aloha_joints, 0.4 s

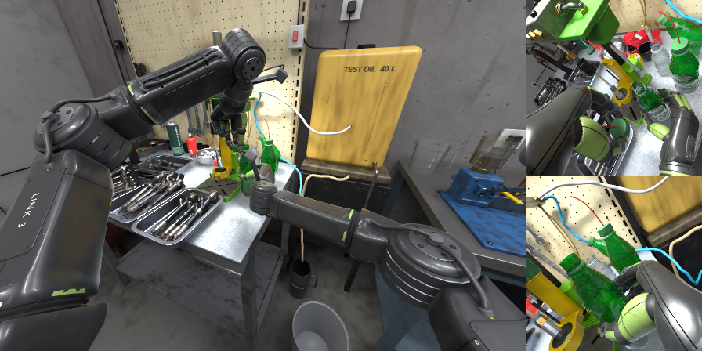R joints 92 -16 -95 61 -164 50 -20, 603 298 103, 41 86 -31, 91 -40 8, 49, tips 15 13 125, 20 77 125, 4 76 125, -13 72 121, -28 72 109. L joints 126 38 -93 80 79 -115 86, 516 286 229, -2 -4 -100, -58 -81 4, 22, tips 16 -28 124, 24 -66 125, 6 -64 125, -10 -43 56, -22 -42 51. Torso joints 244. Camera 107 38 390, 81 33 -48, 38 -93 0
[2.208, 0.658, -1.628, 1.404, 1.371, -2.015, 1.501, 0.23, 0.016, -0.028, 0.124, 0.024, -0.066, 0.125, 0.006, -0.064, 0.125, -0.010, -0.043, 0.056, -0.022, -0.042, 0.051, 1.605, -0.275, -1.652, 1.068, -2.857, 0.871, -0.347, 0.51, 0.015, 0.013, 0.125, 0.020, 0.077, 0.125, 0.004, 0.076, 0.125, -0.013, 0.072, 0.121, -0.028, 0.072, 0.109, 0.244]

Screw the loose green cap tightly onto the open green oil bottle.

[2.283, 0.520, -1.828, 1.194, 1.537, -2.014, 1.702, 0.08, 0.016, -0.043, 0.120, 0.023, -0.058, 0.123, 0.006, -0.056, 0.122, -0.011, -0.043, 0.055, -0.021, -0.041, 0.052, 1.616, -0.168, -1.652, 1.297, -2.867, 0.989, -0.316, 0.35, 0.017, 0.047, 0.117, 0.020, 0.056, 0.121, 0.004, 0.064, 0.122, -0.012, 0.069, 0.121, -0.027, 0.073, 0.109, 0.245]
